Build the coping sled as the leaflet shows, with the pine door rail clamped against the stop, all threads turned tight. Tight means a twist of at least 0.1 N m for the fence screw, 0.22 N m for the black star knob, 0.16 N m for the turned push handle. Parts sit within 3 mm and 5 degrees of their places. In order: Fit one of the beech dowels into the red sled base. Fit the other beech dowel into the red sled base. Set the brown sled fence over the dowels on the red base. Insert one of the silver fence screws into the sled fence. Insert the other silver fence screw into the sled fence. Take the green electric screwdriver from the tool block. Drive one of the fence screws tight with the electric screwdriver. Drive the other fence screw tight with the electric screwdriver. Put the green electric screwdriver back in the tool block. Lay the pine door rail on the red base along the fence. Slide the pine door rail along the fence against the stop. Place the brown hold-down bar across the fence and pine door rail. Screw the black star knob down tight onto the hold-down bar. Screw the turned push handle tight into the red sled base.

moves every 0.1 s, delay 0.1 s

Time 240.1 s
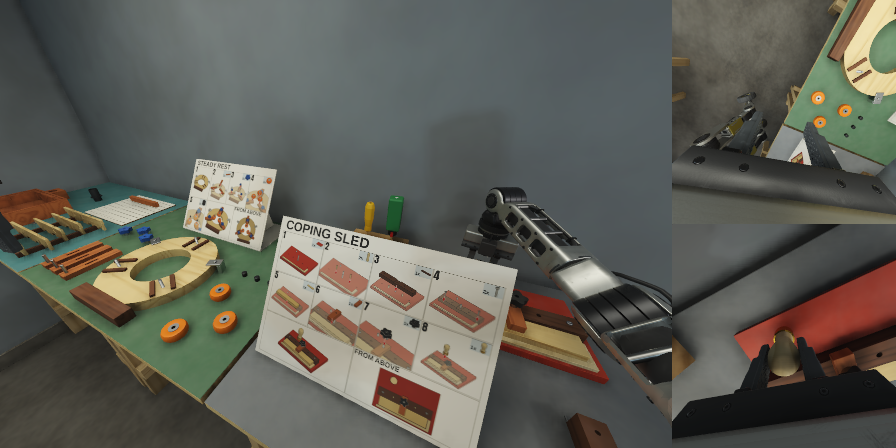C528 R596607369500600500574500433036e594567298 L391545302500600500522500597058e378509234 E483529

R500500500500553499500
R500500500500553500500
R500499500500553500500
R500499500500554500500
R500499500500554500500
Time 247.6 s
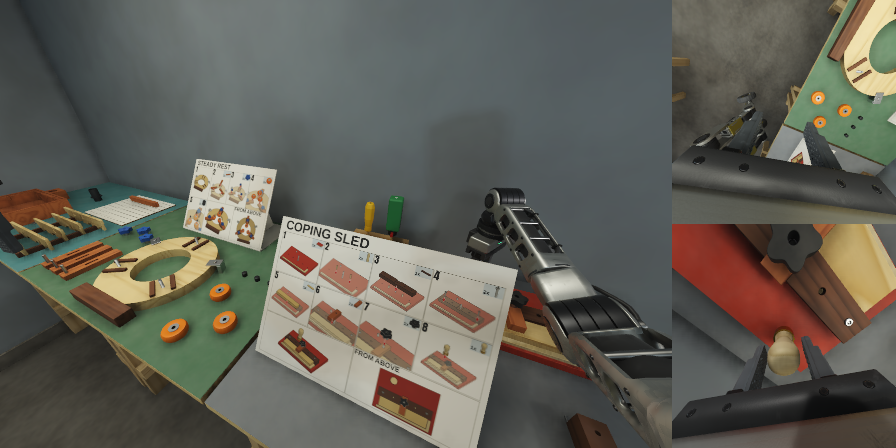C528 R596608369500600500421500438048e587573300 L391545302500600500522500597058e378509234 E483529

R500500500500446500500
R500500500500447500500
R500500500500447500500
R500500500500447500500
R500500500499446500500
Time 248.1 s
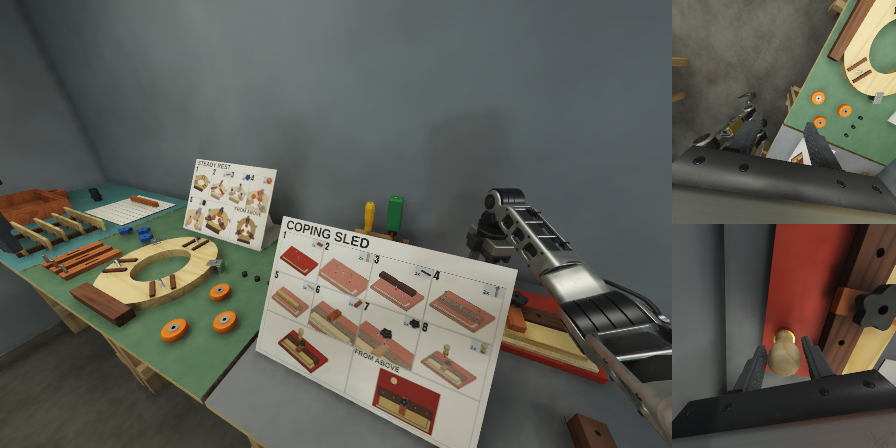C528 R596608369500600500508500400048e591570299 L391545302500600500522500597058e378509234 E483529

R500500500499446500500
R500499500500447500500
R500500500500447500500
R500500500499447500500
R500500500499447500500
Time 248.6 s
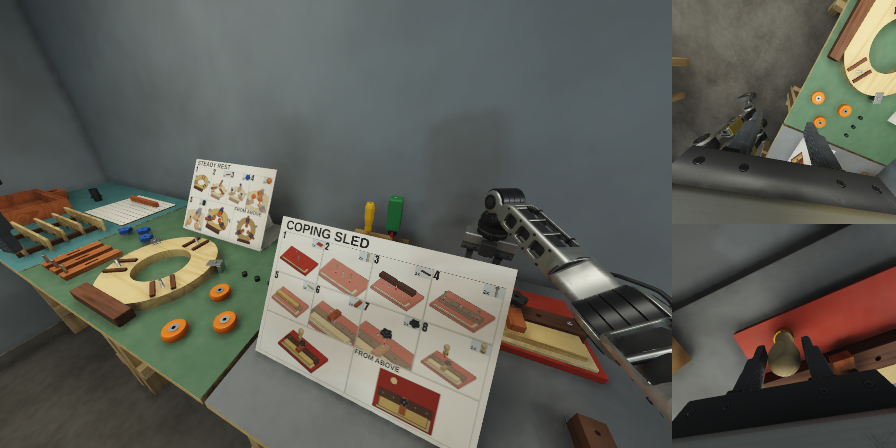C528 R596608369501600500588500452048e594567298 L391545302500600500522500597058e378509234 E483529

R500500500500447500500
R500500500500447501500
R500500500499447501500
R500500500500447500500
R500500500500446500500
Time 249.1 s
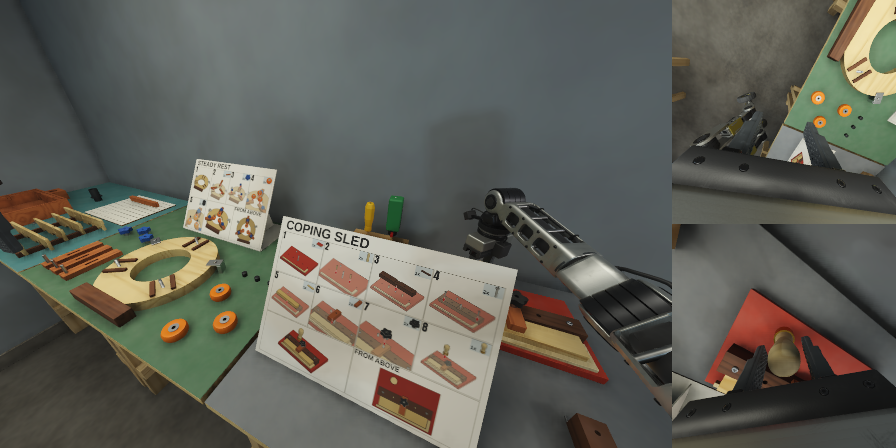C528 R596608369500600500588500547048e596564298 L391545302500600500522500597058e378509234 E483529

R500500500500446500500
R500500500500447500500
R500500500500447500500e505493499
R500500500500447500500
R500499500500447500500
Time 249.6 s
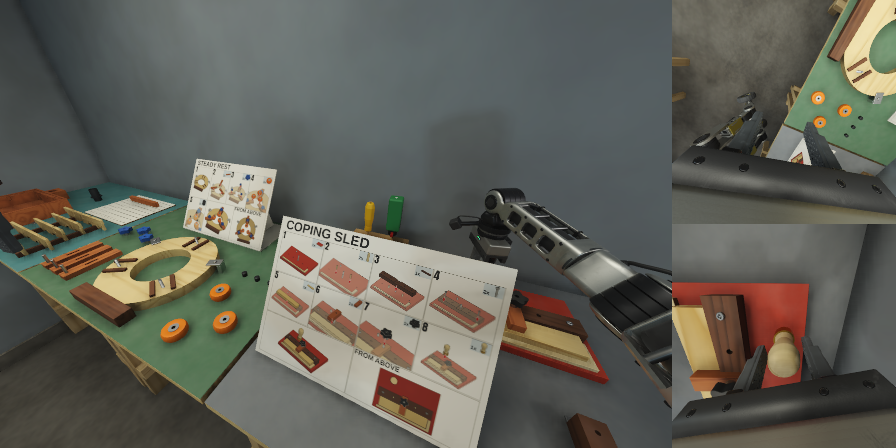C528 R596608369500600500509500600048e598561297 L391545302500600500522500597058e378508234 E483529

R500500500500446500500
R501500500500446500500
R500500500500451500500
R500500500500469500500
hold
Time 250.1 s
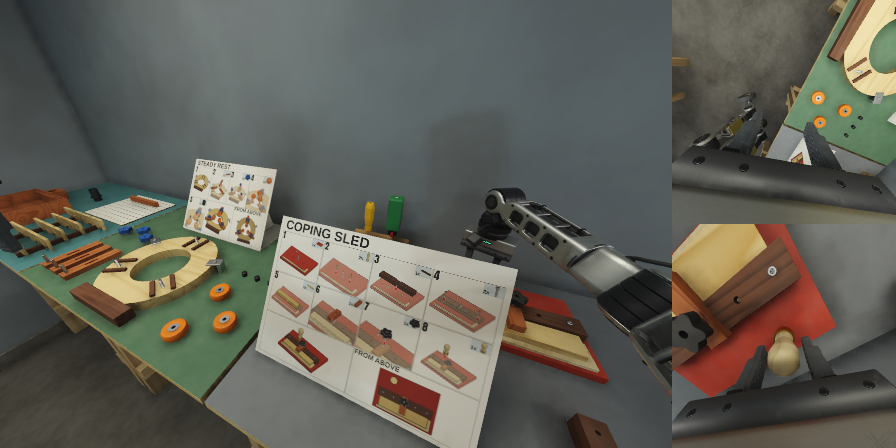C528 R596608369500600500425500567048e599559297 L391544302500600500522500597058e378509234 E483529

R500500500500498500500
hold
hold
R500500500500522500460
R500500500500544500460
R500500500500553500460
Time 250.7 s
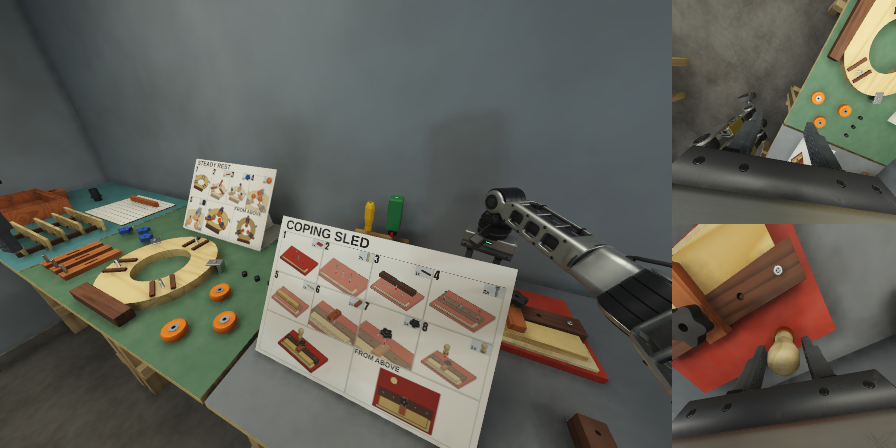C528 R596608369500600500431500572043e599560297 L391544302500600500522500597058e378509234 E483529

R500500500500554500490
R500500500500554500490
R500500500500553500490
R500500500500553500500
R500500500500554500500
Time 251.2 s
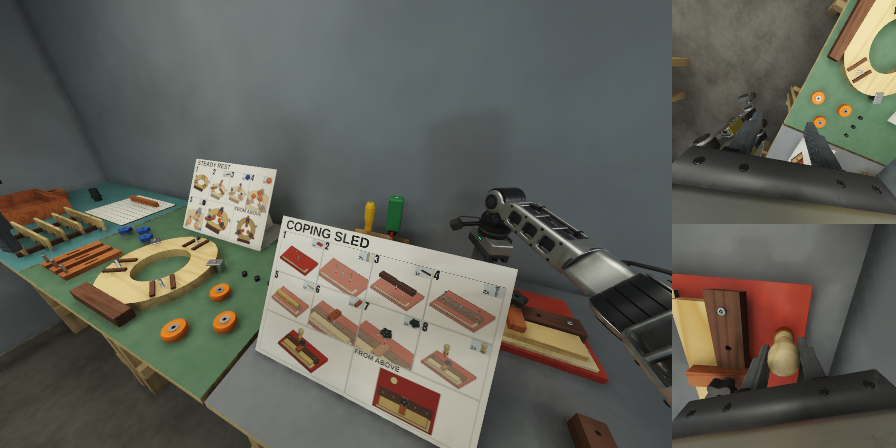C528 R596608369500600500522500598036e598562297 L391545302500600500522500597058e378509234 E483529

R500500500500554500500e499501500
R500500500500551500500
R500500500500539499500
R500500500500526499500
R500500500500519500500
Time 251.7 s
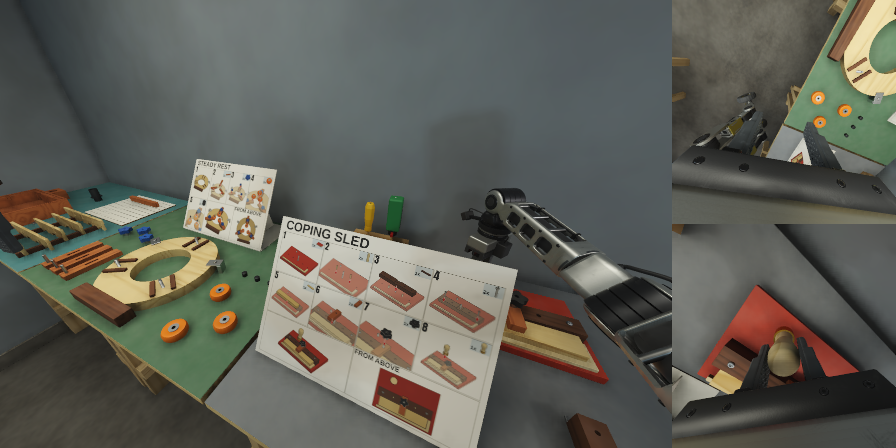C528 R596608369500600500590500543036e597563298 L391545302500600500522500597058e378509234 E483529

R500500500501517500500
R500500500501517499500
R500500500500520499500
R500500500500532499500
R500500500500545499500
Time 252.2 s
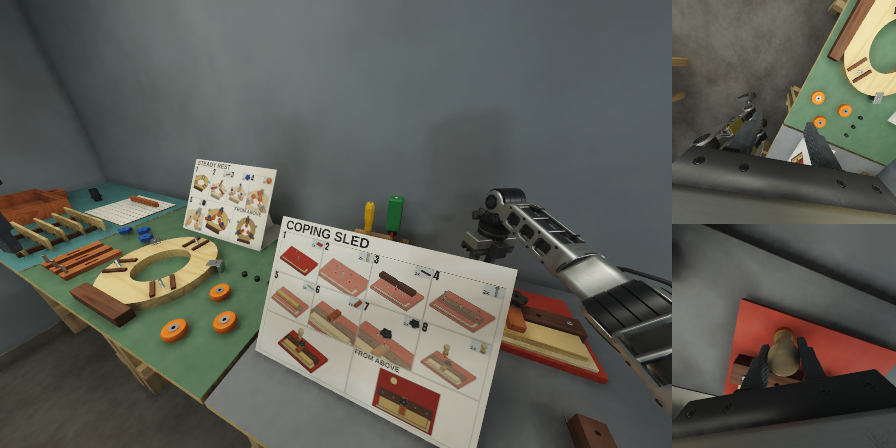C528 R596608369500600500600500509036e596564298 L391545302500600500522500597058e378509234 E483529

R500500500500552499500
R500500500500553499500
R500500500500553499500
R500500500500554500500
R500499500500554500500
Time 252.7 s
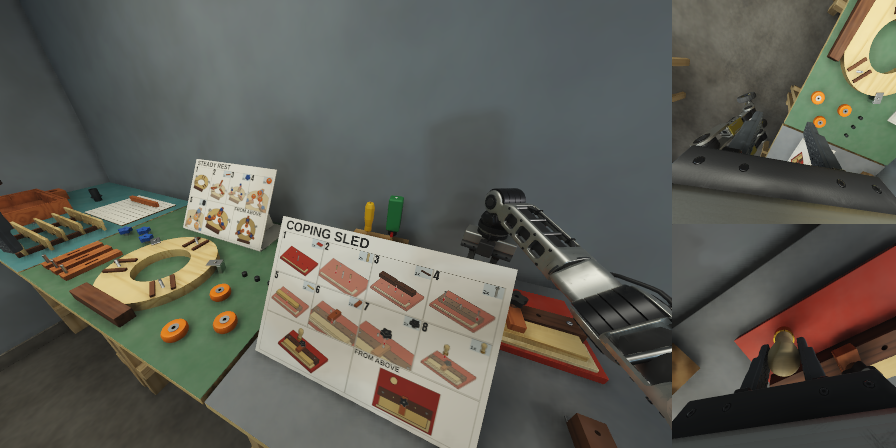C528 R596608369500600500568500427036e594567298 L391545302500600500522500597058e378509234 E483529

R500499500500551500500
R500499500500539500500
R500499500500526500500e499500501
R500499500500519500500
R500499500500517500500
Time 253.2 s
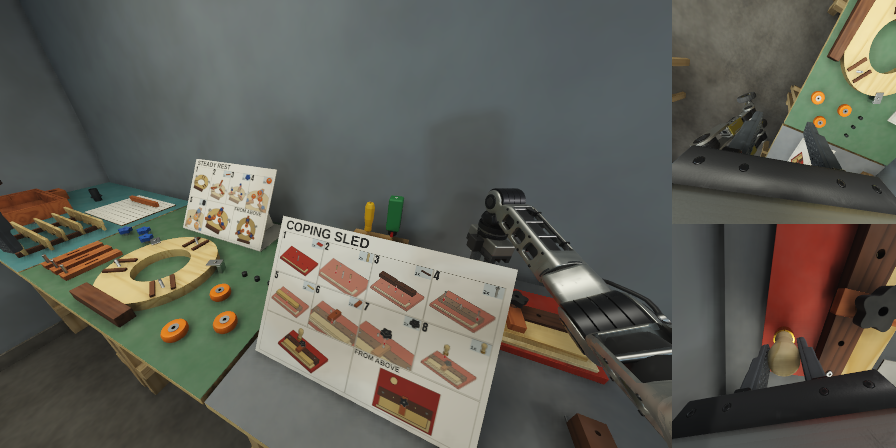C528 R596608369500600500496500400036e592570299 L391545302500600500522500597058e378509234 E483529

R500499500500517500500
R500499500500520500500
R500499500500532500500
R500499500500542500512
R500500500500530500500
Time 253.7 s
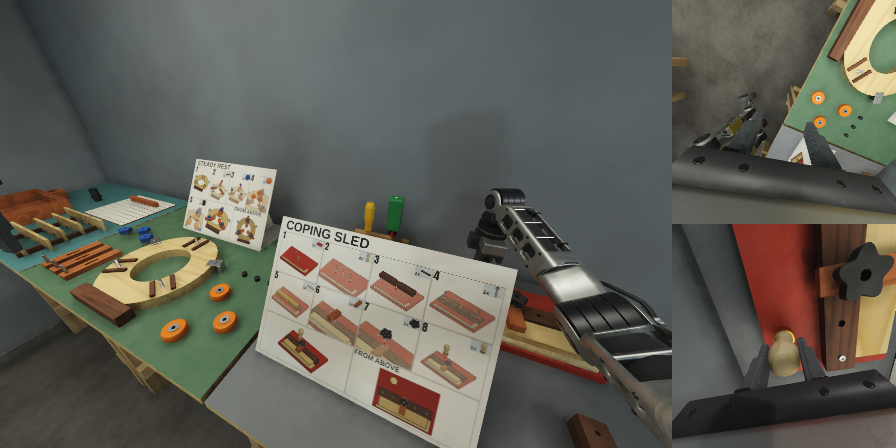C528 R596608369500600500456500410036e590571299 L391545302500600500522500597058e378509234 E483529

R500500500500508500500
R500501500500483500500
R500501500500463500500
R500500500500454500500
R500500500500453500500
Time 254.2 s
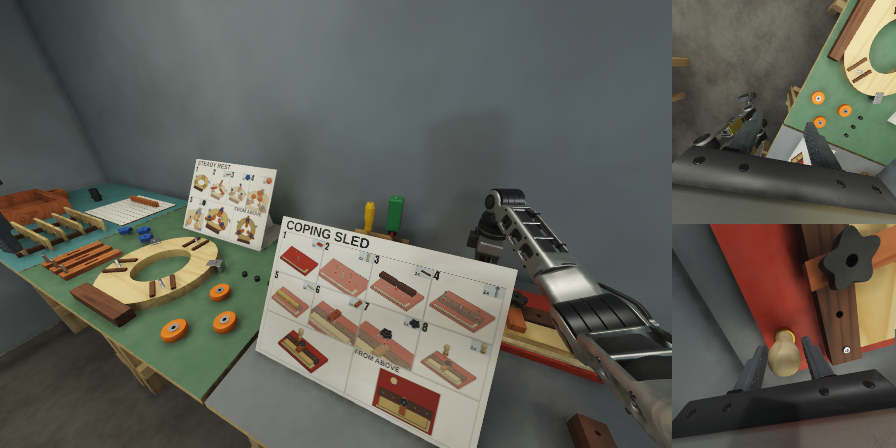C528 R596608369500600500456500410048e590571299 L391545302500600500522500597058e378509234 E483529

R500500500500453500500
R500500500500453500500
R500500500500453500500
R500500500500453500500
R500500500499453500500e506492499
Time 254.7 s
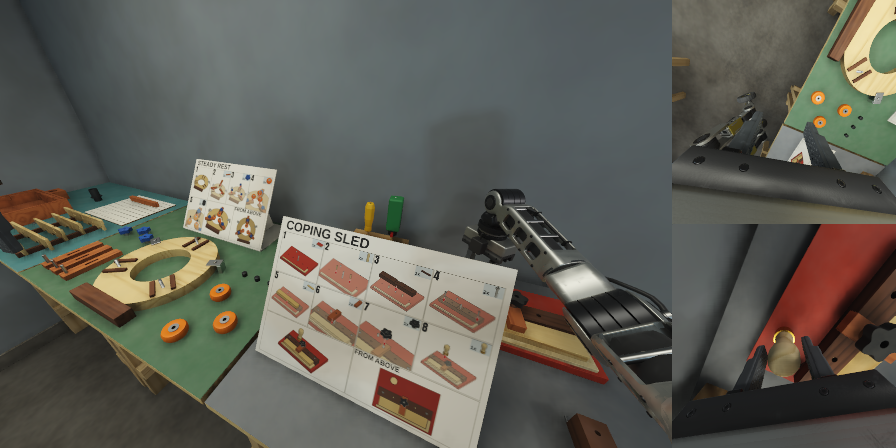C528 R596608369500600500541500409048e593569298 L391545302500600500522500597058e378509234 E483529

R500500500499457500500
R500499500500473500500
hold
R500500500500498500500
hold
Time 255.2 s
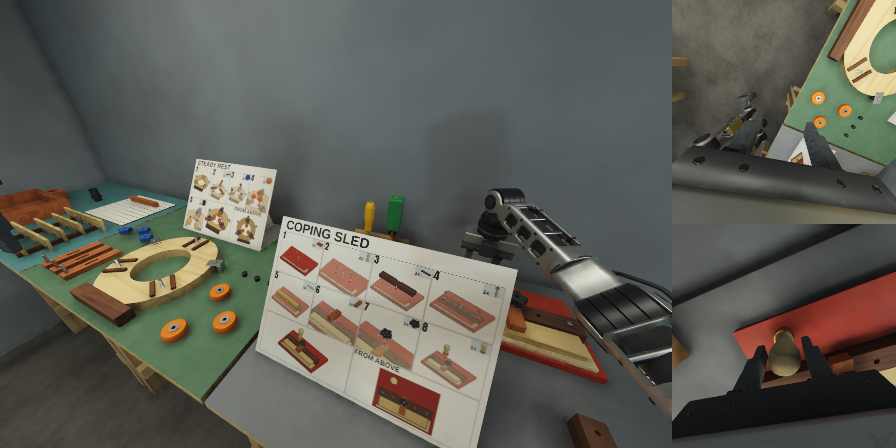C528 R596608369500600500585500447048e595566298 L391545302500600500522500597058e378509234 E483529

hold
R500500500500510500460
R500500500500520500460
R500500500500522500460
R500500500500521500490
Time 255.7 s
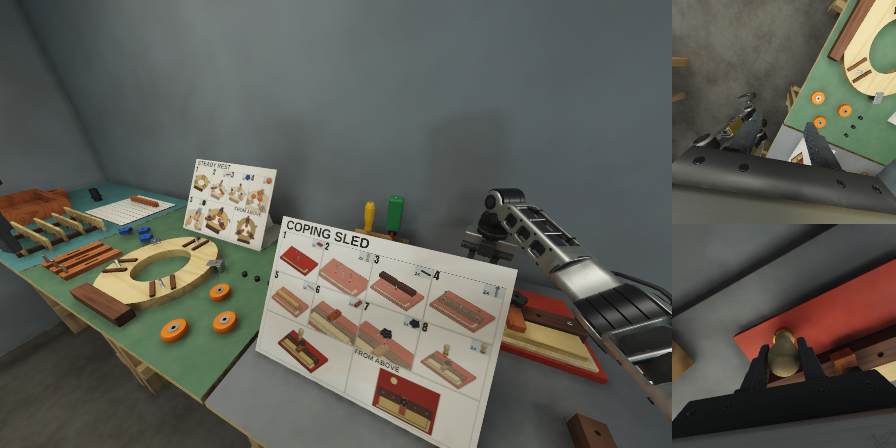C528 R596608369500600500577500436036e594567298 L391545302500600500522500597058e378509234 E483529

R500500500500520500490
R500500500500520500490
R500500500500520500500
R500500500500520500500
R500500500500520500500
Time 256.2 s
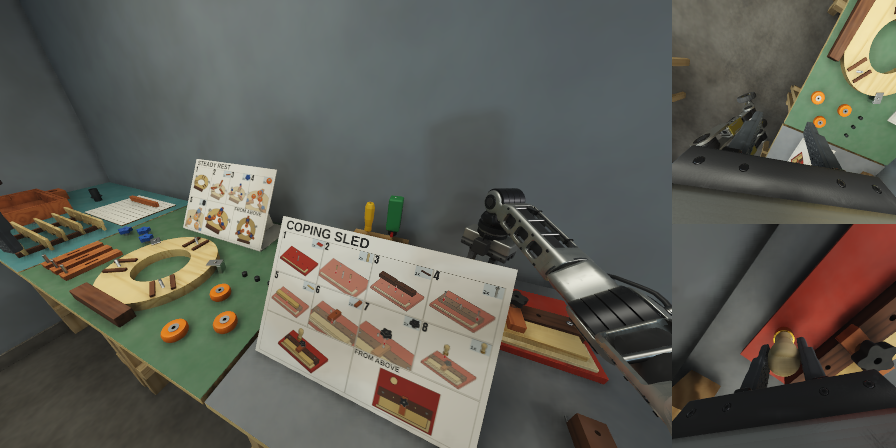C528 R596608369500600500548500412036e593568299 L391545302500600500522500597058e378509234 E483529

R500500500500520500500
R500500500500520500500
R500500500500520500500
R500500500500520500500
R500500500500498500500
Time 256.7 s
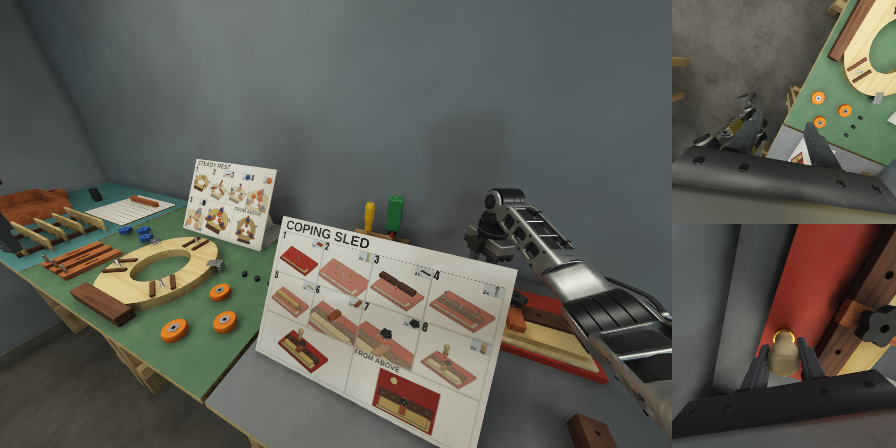C528 R596608369500600500513500401036e592569299 L391545302500600500522500597058e378509234 E483529

hold
hold
hold
hold
R500500500500504500500
R500500500500510500500
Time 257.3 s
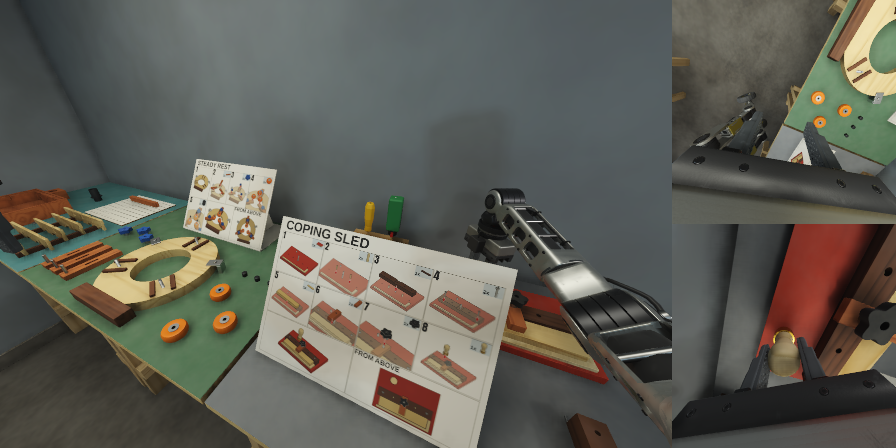C528 R596608369500600500514500401036e592569299 L391545302500600500522500597058e378509234 E483529

R500500500500513500500
R500500500500513500500
R500500500500514500500
R500500500500513500500
R500500500500508500500
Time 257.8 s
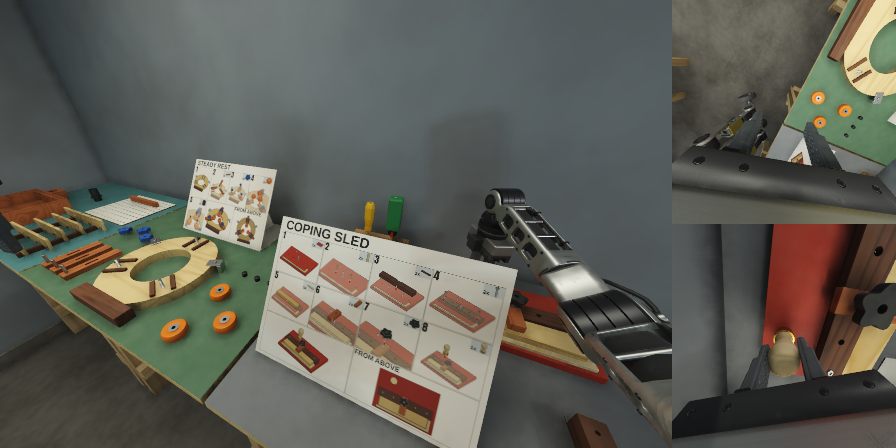C528 R596608369500600500494500400036e591570299 L391545302500600500522500597058e378509234 E483529

R500500500500504500500
hold
hold
R500500500500502500516
hold
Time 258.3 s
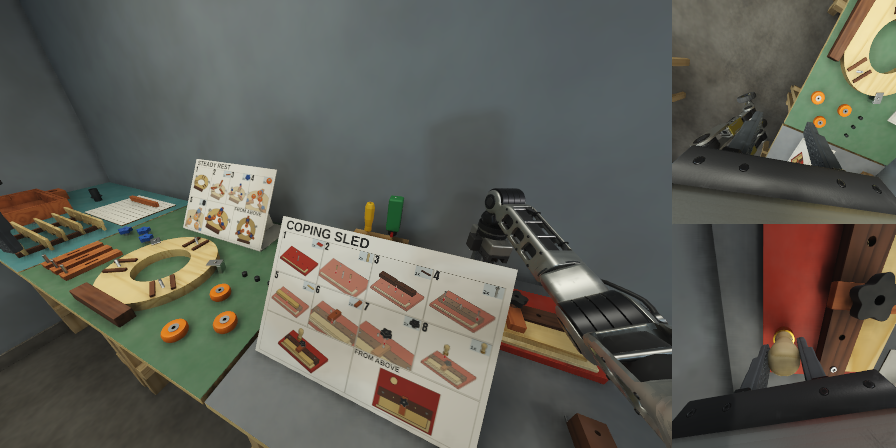C528 R596608369500600500488499401036e591570299 L391545302500600500522500597058e378509234 E483529

hold
hold
R500495500
R500487500
R500479500
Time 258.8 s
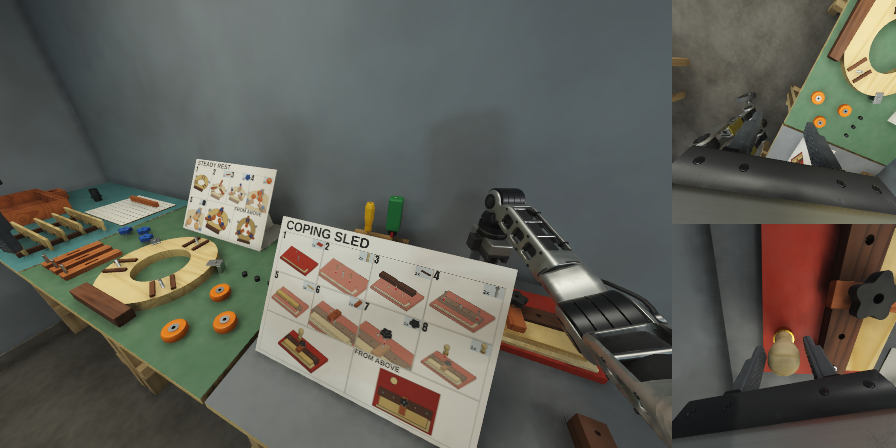C528 R596607369500600499486499401052e591570299 L391545302500600500522500597058e378509234 E483529

R500476500
R500471498500500500503
R499464494e510484500
R498463484500500500509e527476489
R497468471e538476476
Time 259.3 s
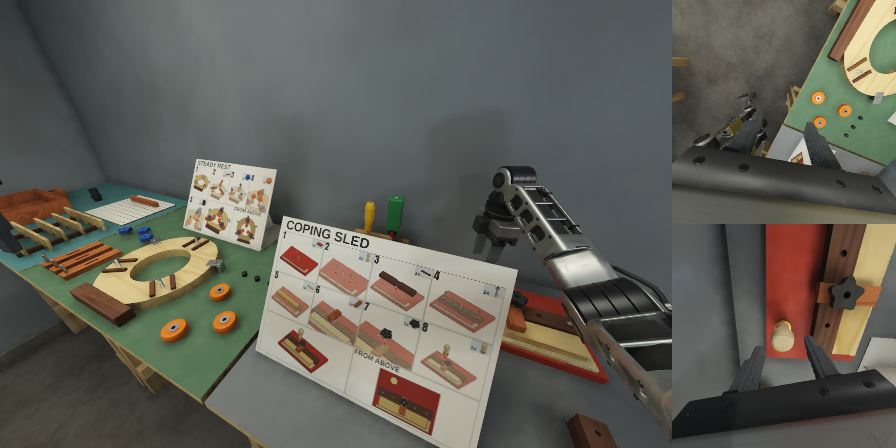C528 R596593368500600500486500401055e593564301 L391545302500600500522500597058e378509234 E483529

R496475461500500500510e539479469
R494478458e536478466
R494480462499500501506e530474468
R496484469499500501500e522474475
R497490480e514481482
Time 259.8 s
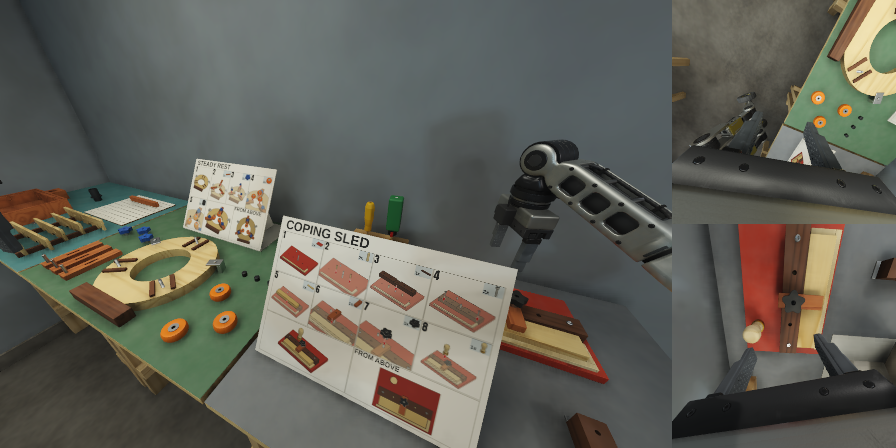C528 R593579350501600500486501401080e612551285 L391545302500600500522500597058e378509234 E483529

R498497491
hold
hold
R500500500
hold
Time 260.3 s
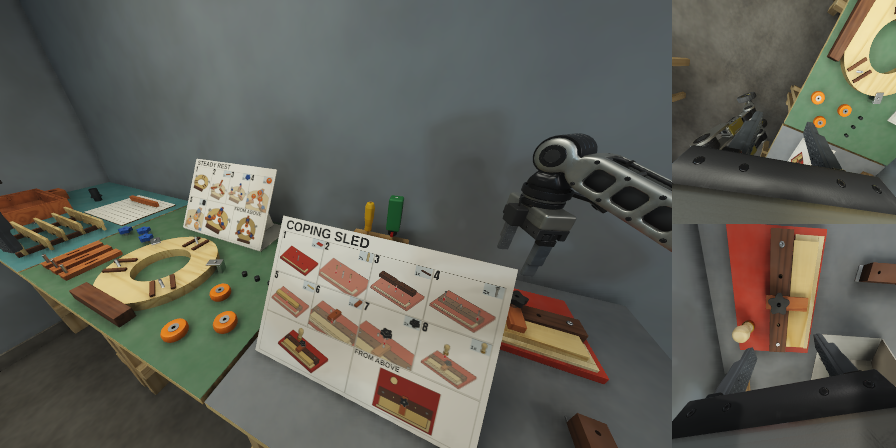C528 R593576344500600500486500401080e615546281 L391545302500600500522500597058e378509234 E483529

hold
hold
hold
hold
hold
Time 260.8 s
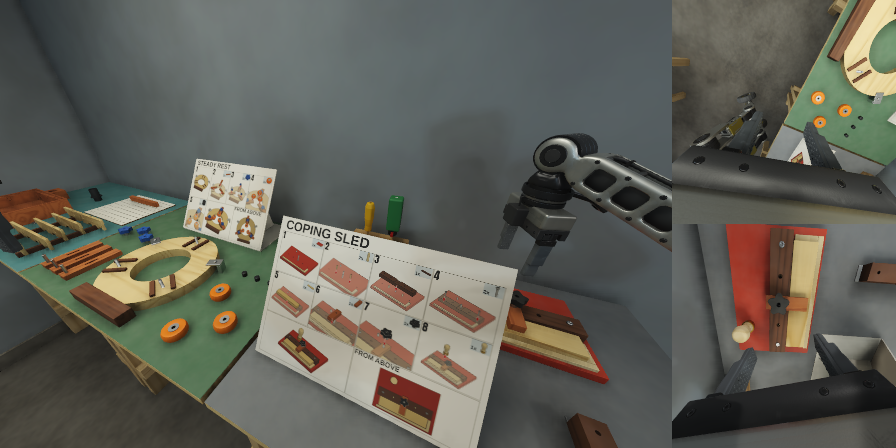C528 R593576344500600500486500401080e615546281 L391545302500600500522500597058e378509234 E483529

hold
hold
hold
hold
hold
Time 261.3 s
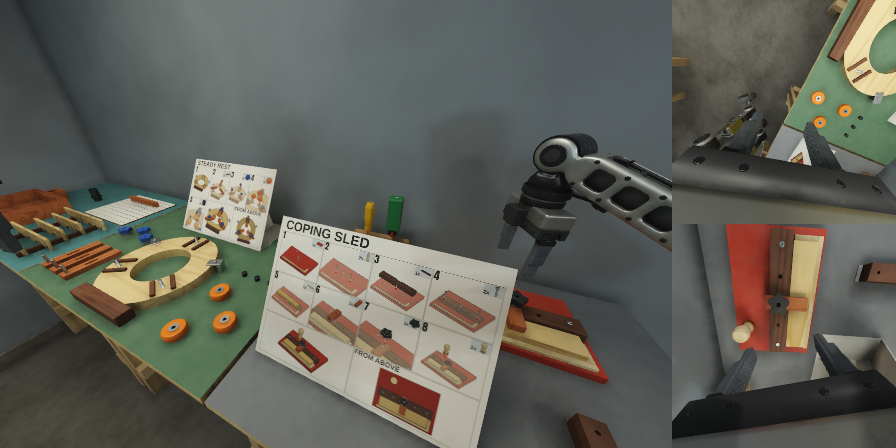C528 R593576344500600500486500401080e615546281 L391545302500600500522500597058e378509234 E483529

done
